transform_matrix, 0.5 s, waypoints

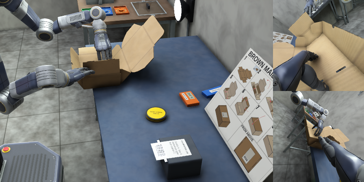R 411 -220 896, 24 22 -94, 40 86 30, 28, tips 55 104 75, 29 143 97, 3 152 103, -17 142 102, -40 123 85. L 514 123 835, 1 -3 -100, -9 100 -3, 96, tips 16 10 123, 21 -106 124, 3 -107 125, -13 -107 122, -29 -104 102. Base. Camera 506 -1357 1638, 11 83 -55, 99 -12 0
right matrix: -0.883 0.401 0.244 0.411 0.453 0.865 0.218 -0.220 -0.123 0.303 -0.945 0.896; gripper: 0.028; thumb: 0.055 0.104 0.075; index: 0.029 0.143 0.097; middle: 0.003 0.152 0.103; ring: -0.017 0.142 0.102; little: -0.040 0.123 0.085
left matrix: -0.996 -0.091 0.012 0.514 -0.092 0.995 -0.028 0.123 -0.010 -0.029 -1.000 0.835; gripper: 0.096; thumb: 0.016 0.010 0.123; index: 0.021 -0.106 0.124; middle: 0.003 -0.107 0.125; ring: -0.013 -0.107 0.122; little: -0.029 -0.104 0.102
base: 0.000 0.000 0.000

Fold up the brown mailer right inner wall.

right matrix: -0.977 0.155 0.150 0.466 0.193 0.937 0.292 -0.142 -0.095 0.314 -0.945 0.867; gripper: 0.031; index: 0.025 0.144 0.096; middle: 0.004 0.155 0.100; ring: -0.017 0.145 0.098
left matrix: -0.996 -0.089 0.000 0.513 -0.089 0.996 -0.026 0.125 0.003 -0.026 -1.000 0.826; thumb: 0.016 0.008 0.123; middle: 0.004 -0.104 0.126; ring: -0.012 -0.107 0.122; little: -0.028 -0.104 0.103
